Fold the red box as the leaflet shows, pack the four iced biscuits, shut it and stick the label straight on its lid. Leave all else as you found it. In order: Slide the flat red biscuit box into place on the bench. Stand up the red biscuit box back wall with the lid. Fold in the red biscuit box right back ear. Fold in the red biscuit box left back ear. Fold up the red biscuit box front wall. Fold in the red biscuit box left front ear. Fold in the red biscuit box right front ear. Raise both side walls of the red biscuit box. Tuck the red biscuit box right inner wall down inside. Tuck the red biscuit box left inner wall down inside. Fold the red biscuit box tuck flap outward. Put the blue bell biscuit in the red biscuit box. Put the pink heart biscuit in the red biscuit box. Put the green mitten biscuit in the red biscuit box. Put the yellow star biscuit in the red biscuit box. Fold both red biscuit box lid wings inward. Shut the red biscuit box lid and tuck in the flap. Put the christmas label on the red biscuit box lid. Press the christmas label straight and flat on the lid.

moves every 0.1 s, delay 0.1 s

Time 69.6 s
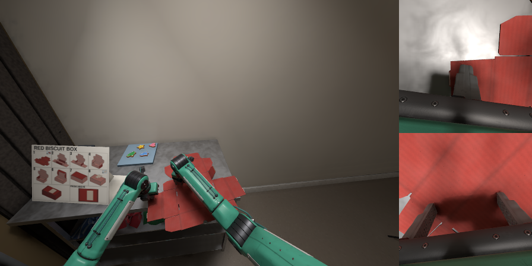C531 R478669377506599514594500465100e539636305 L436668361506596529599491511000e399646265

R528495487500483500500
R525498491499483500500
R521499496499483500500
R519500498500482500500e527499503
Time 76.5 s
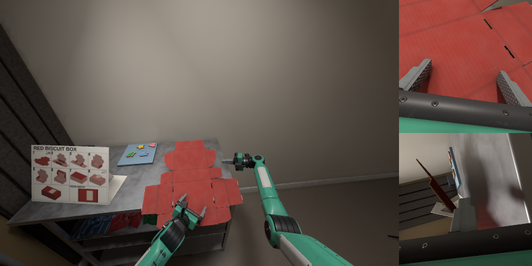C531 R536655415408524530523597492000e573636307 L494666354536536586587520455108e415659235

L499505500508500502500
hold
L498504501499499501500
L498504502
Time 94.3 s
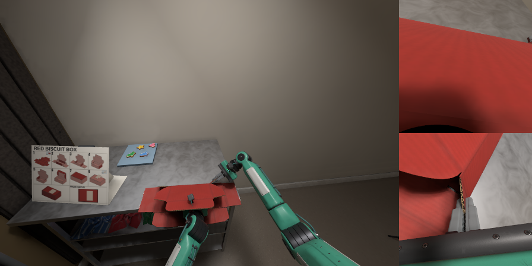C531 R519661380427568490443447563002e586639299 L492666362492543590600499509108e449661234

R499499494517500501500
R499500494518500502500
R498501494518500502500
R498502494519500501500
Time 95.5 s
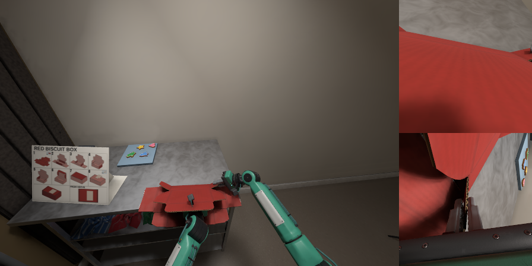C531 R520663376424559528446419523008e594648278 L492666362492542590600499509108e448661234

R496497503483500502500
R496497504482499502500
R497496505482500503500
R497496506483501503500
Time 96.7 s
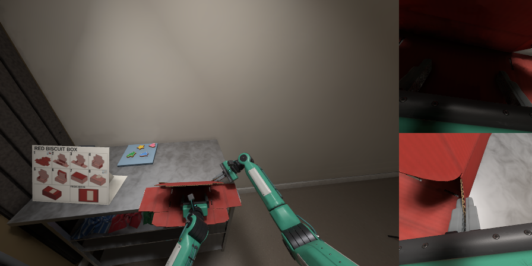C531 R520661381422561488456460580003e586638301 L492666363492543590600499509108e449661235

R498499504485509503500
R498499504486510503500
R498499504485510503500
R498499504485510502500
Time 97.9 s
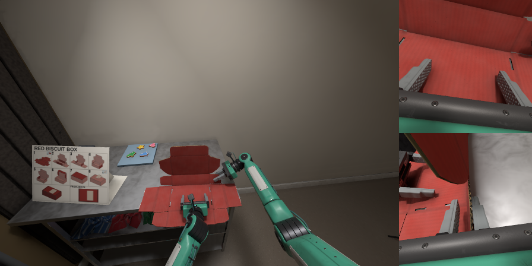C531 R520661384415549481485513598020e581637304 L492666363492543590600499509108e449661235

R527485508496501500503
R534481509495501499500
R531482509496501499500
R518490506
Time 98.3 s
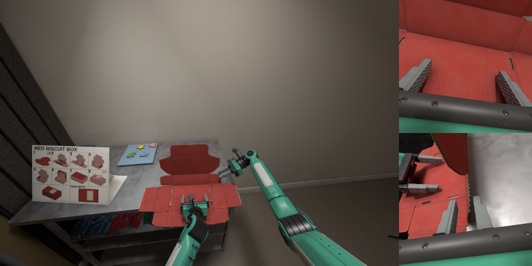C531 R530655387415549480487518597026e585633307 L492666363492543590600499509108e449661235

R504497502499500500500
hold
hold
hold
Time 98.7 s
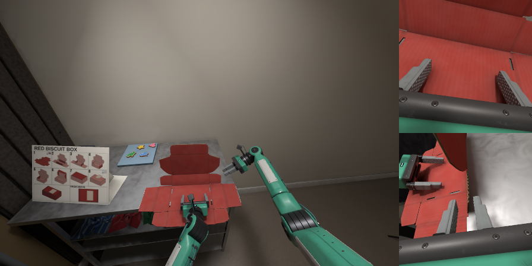C531 R534652389415548479488520597026e587631309 L492666363492543590600499509108e449661235

hold
R499501501
hold
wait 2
R499500503494504498493
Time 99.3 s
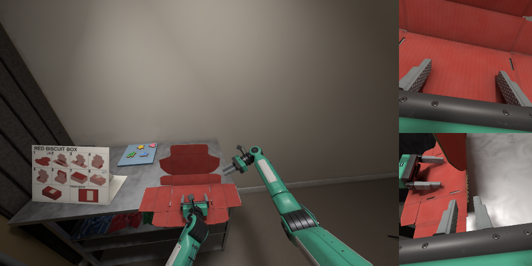C531 R534653389415548479488520597026e587631309 L492666363492543590600499509108e449661235

R500500506488509495487
R500500508486511494500
R500500508486511495496
R499501507485511495500
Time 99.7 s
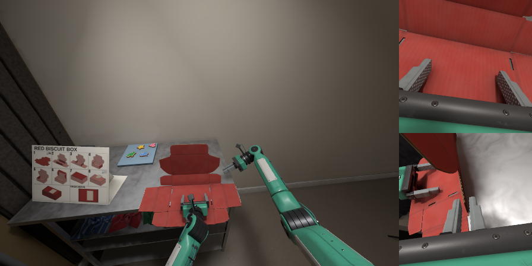C531 R535653391416551482502537593009e587630310 L492666363492543590600499509108e449661235

R499501506485511494500
R499502506486510494500
R498502505486510495491
R497503505486511495500
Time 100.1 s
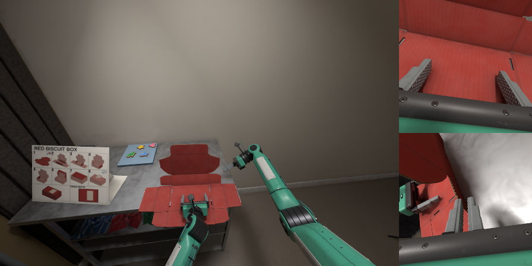C531 R535653394417554484518553583009e586628311 L492666363492543590600499509108e449661235

R497504504486511494500
R496504503486511494500
R495504502486511495500
R495505502486510495500
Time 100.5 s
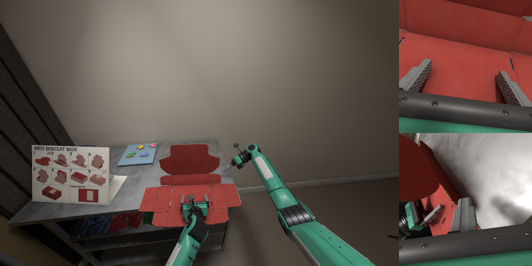C531 R534655395419557486536567565000e585628312 L492666363492543590600499509108e449661235

R495506502486510495500
R494506501486511494500
R494507500486511494500
R493507500486510495500
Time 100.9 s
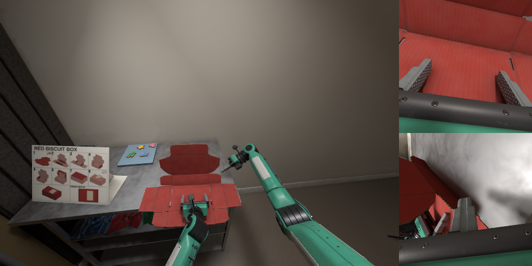C531 R531658396422561486553576539000e583628312 L492666362492543590600499509108e449661235

R492508500486510495500
R487513498488509495500
R483517495492507497500
R487514488496506499500
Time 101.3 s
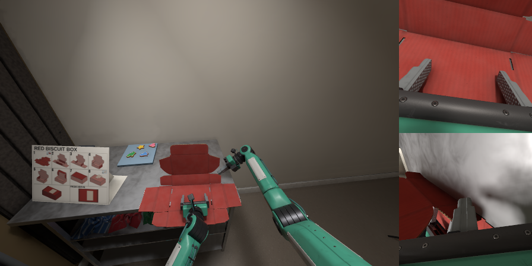C531 R527663395425564485562577516000e581629313 L492666362492543590600499509108e449661235

R493508482499507499500
R497501477500511500500
R499493475500515500500
R497490476500517500500
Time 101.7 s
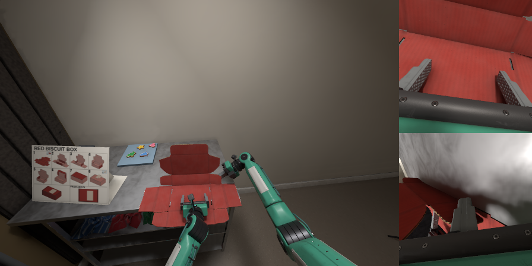C531 R524665387424565495564576505000e582638302 L492666363492543590600499509108e449661235

R492492478499518501500e502525460
R486495481499518501500e495522463
R480497484500517500500e490518468
R473501487500514500500
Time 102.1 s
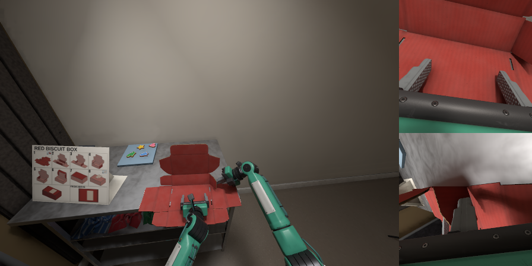C531 R520661378425565516563576487000e584649285 L492666363492543590600499509108e449661235

R468506489500512501500
R467511498500510501500
R470513505500507500500
R482509505500504500500
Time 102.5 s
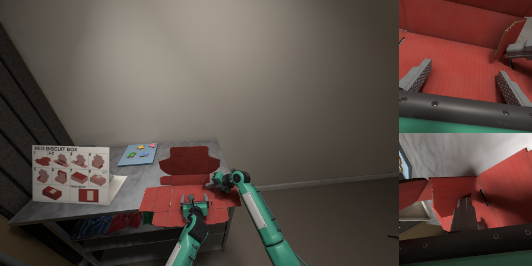C531 R507664375429564529559577476000e576654276 L492666363492543590600499509108e449661235

R494502499500501499500
R499491485498497496500
R499481473497494493500
R500474470497493492500
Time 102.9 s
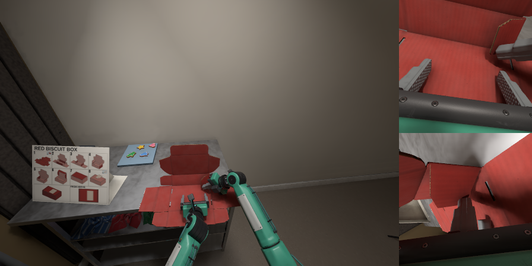C531 R505663371431567527563574475000e574655275 L492666363492543590600499509108e449661235

R501473473497494492500
R501483484498496495500
R500494495499498498500
hold
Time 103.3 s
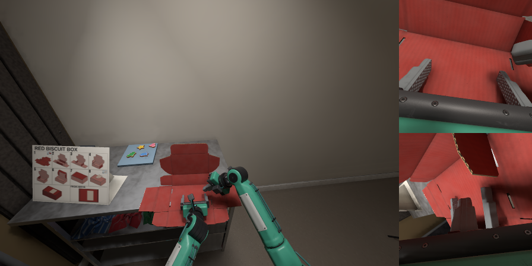C531 R505654362436574521571567478000e577654277 L492666363492543590600499509108e449661235

hold
hold
hold
L496516498494500500496
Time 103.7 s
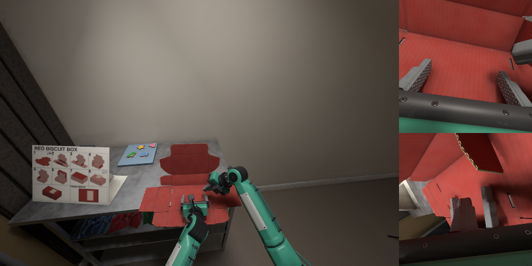C531 R505654362436574520571567478000e578654278 L492666363492543590600499509108e449661235

R500496502 L486501496492500499500
R499493504500499499518 L475484494490500497483
R494498504500497493500 L468475496489500493500
R491505501500495486529 L466478495487501490487e483500515
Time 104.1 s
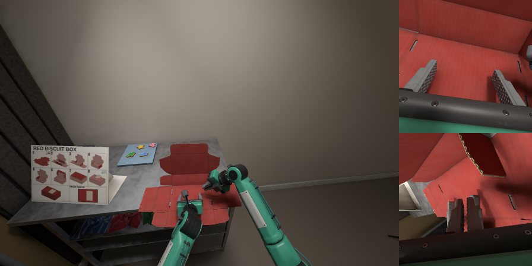C531 R505652362437576519572566478016e577653278 L485662360494551586600496509091e446661234

R490507501501494483500 L465484495485501489500e481499518
R490508503501494482518 L465487496485501489487
R491508504501493482500 L465488497485501489500
R491508503501493483518 L466488496485501489486
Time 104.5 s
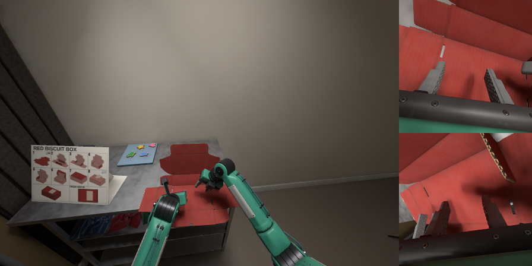C531 R501656364457589515588545486053e575648288 L470655359506569573598482509065e439661240

R491507503501494483500 L467488496485501489500
R491507503501494483518 L467488498485501489487
R492507503501493483500 L468489502485501488500
R492509504501493483512 L469491506485501488487
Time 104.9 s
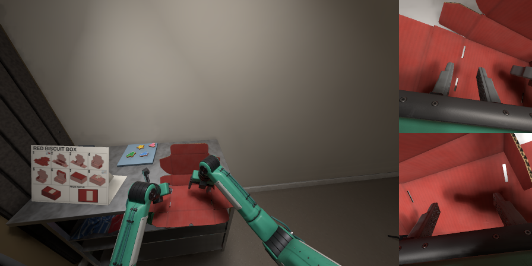C531 R498659365477596513597524495088e570642298 L457651358518580558594469512038e434659250

R493514504501495485500 L472494510485501489500
R495520503501496488500 L473495515485501489487
R497523501 L474496519485501489500
R499523501500498499500 L476497523486502490488e478478540
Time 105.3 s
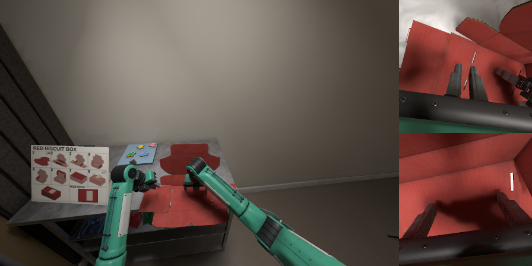C531 R495666367498599514600501504100e564638305 L445648362535586538588456519012e430654265

R499515503500495500500 L479500528487505490500e462473539
R498511505500492500500 L481504533489507491500e454467538
R499511505500493500500 L487508538493512493500e459464537
R500511503 L494512538497515494500e476464536
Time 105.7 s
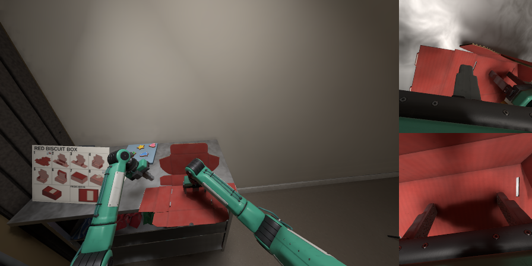C531 R493669369499599514600500510100e563638307 L435648375550585517582447522000e415642283

L503517532500516493500
L511521526501515492500
L518525517501511489500
L521525510501508488500
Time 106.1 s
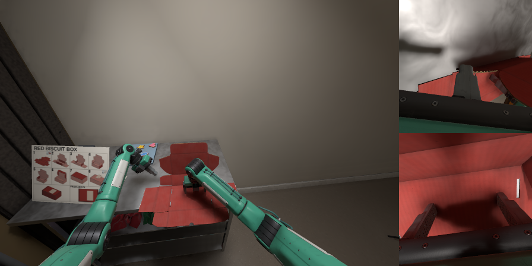C531 R493669369499599513599500512100e564637306 L435655389562579502579438505000e410628297

L514517503501504492500
L506506501
L501502500501500500500
hold
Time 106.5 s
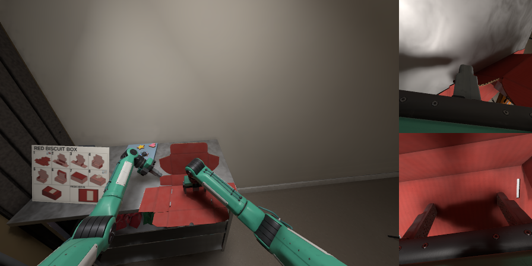C531 R493669369499599513599500512100e564637306 L441662392571570498570429499000e414625301

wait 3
L500501500
L499501501
hold
hold
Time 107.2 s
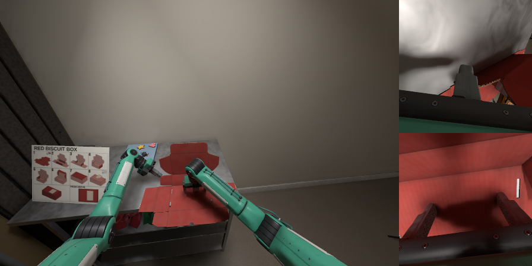C531 R493669369499599513599500512100e564637306 L441662392571571498571429498000e414625301

hold
L511509499499504496500
L519516496499506492500
L513511488500500494500
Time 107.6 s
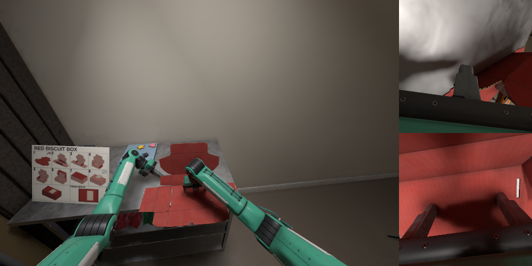C531 R493669369499599513599500512100e564637307 L444665392574567495567426496000e415624302

L503502479500493497500
L501495473500487499500
L504489475500484500500
L508489478500483500500
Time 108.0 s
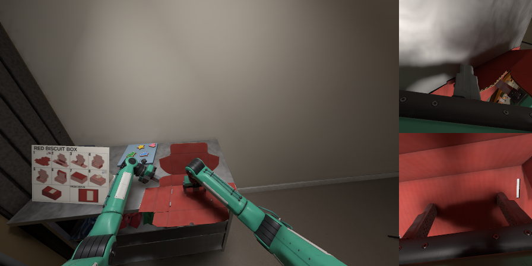C531 R493669369499599513599500512100e564637306 L446665382576565505564424505000e416636291

L513491481500483500500
L518495484500483499500
L522497487500484499500
L528502490500487500500
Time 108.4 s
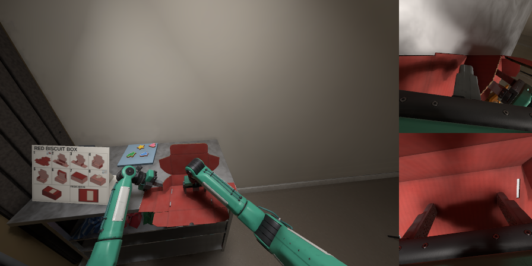C531 R493669370499599513599500512100e564637307 L451661375573564522562424519000e422649274

L532507494500489500500
L531511501500491500500
L527513507500493500500
L517509506
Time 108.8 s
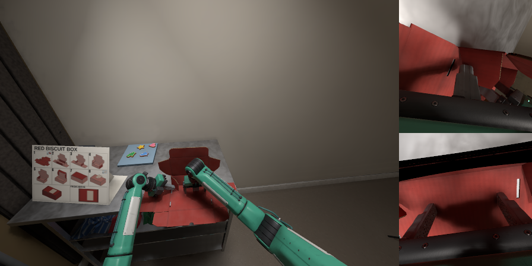C531 R493669370499599513599500512100e563637307 L464664373567564536557424531000e432654265

L506502500
L502491486498503503500
L503482472496506507500
L502475468496507508500
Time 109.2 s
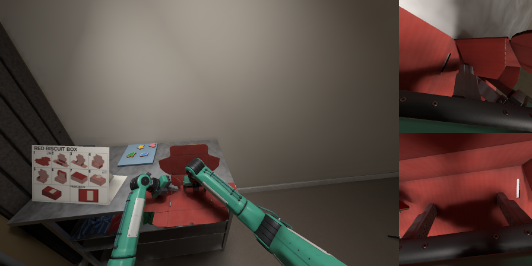C531 R493669370499599513599500512100e563637307 L467664372566566535558425532000e434655264

L500473472496506507500
L500482483497504505500
hold
hold
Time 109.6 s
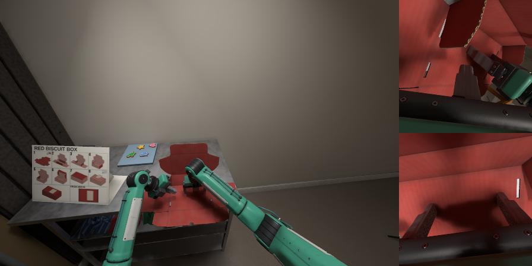C531 R493669370499599513599500512100e563637307 L468654360561574527568433530000e431655263

hold
hold
hold
hold
L500500498501500501500
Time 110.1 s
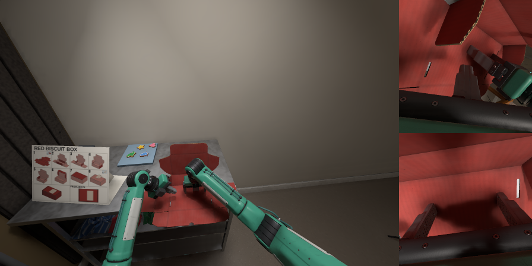C531 R493669370499599513599500512100e563637307 L468654360561574526568433530000e431655263

L500500489505500505500
L501501478510499510500
L501501473512499512500
L502501472512499512500
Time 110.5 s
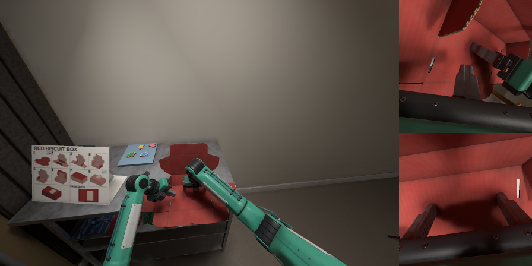C531 R493669370499599513599500512100e563637307 L468655355555577533573437526000e430657256

L501501473511499513500
L501501474511499513500e496506466
L501502474512500512500
L501504474512500512500
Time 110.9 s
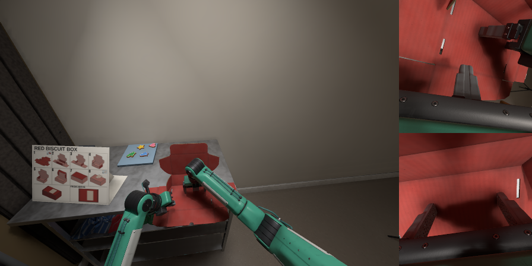C531 R493669370499599513599500512100e563637307 L468655343539579548584449517000e427661241

L501505474511499513500
L501507475511499513500
L501510476512499512500
L501513477512499512500
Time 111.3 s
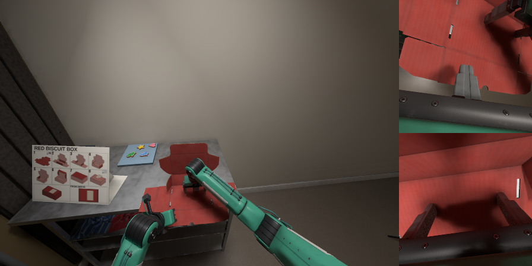C531 R493669370499599513599500512100e563637307 L469657333525576560592462511000e424661224

L501515480512499512500
L500517483512499512500
L500520488512499513500
L501523493512499513500
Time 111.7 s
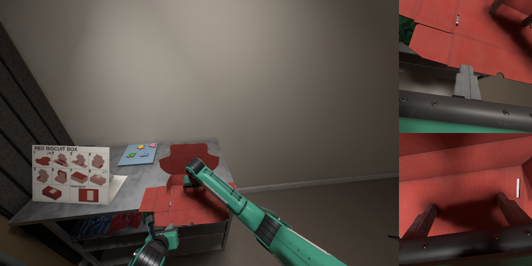C531 R493669370499599513599500512100e563637307 L469663323509565575598480506000e422658205

L501524501511499512500
L500524508510499511500
L499515518507500507500
L498502524
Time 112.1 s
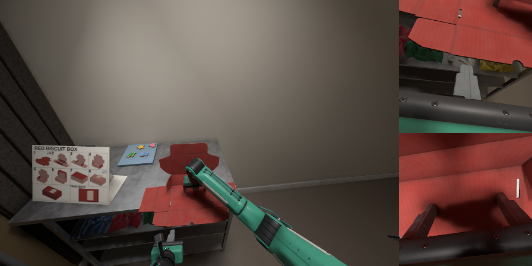C531 R493669370499599513599500512100e563637307 L469674323496552585600498506000e425656196

L498483519498500500500e499507524
L499467510495499500500e501506524
L500463513492499500500e506508534
L499466522489500499500
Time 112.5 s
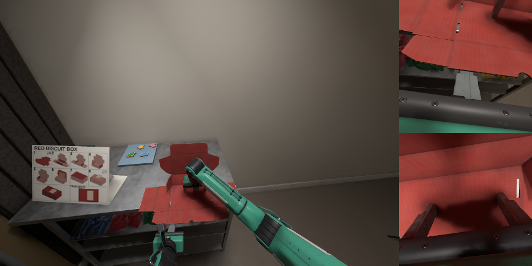C531 R493669370499599513599500512100e563637307 L468668330495553585600500506000e426659205

L498475530486500499500
L498483535484500499500
L499494533482500499500
L499503529481500499500
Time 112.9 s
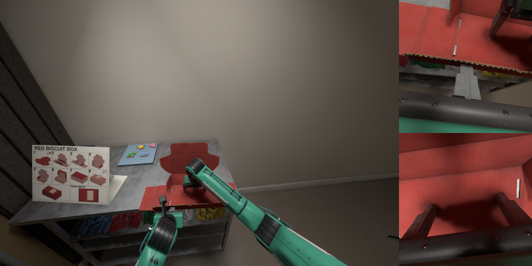C531 R493669370499599514599500512100e563637307 L467658341495569572600500506000e433662228

L499512523482500499500
L499518518483500499500
L499518515486500499500
L499515512491500499500
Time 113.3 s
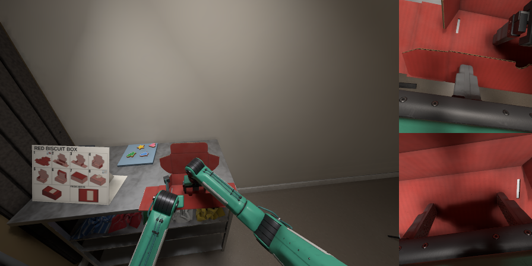C531 R493669370499599514599500512100e563637307 L467660351497584554600500506000e440660248

R501511499499499500500 L499513510
L499510505498499500500
L500499488497499500500
L499489469496500499500
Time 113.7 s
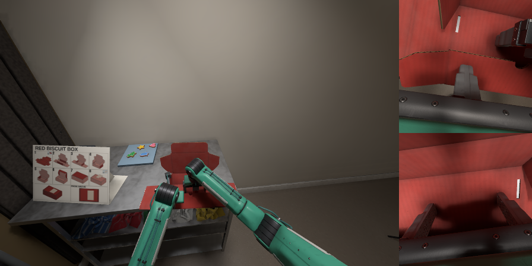C531 R493669371499599515599500512100e563637308 L467663354497590545600500506000e441659254

L493492457495501498500
L485502458495500496500
L481508471495500490500
L481508485496501485500
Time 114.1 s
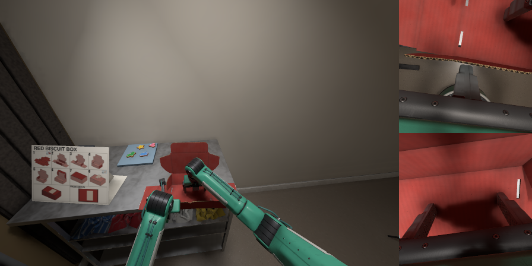C531 R493669370499599514599500512100e563637307 L464660338500592539600497506000e440661242

L482507493497501483500
L483506497497501482500
L484504498498501482500
L485504498498500484500
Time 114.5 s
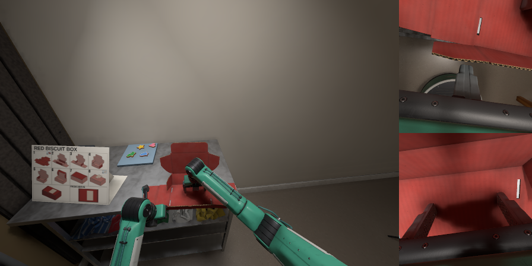C531 R493669370499599514599500512100e563637307 L456664334524591534596472505000e438662235

L491502499499500490500
hold
hold
hold
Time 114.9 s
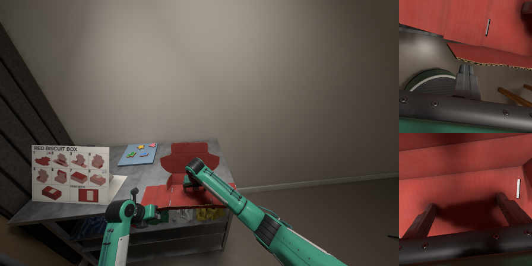C531 R493669370499599514599500512100e563637307 L452665333539586533590457505000e438662234

hold
hold
L493500512500501500500
L487498524500503500500
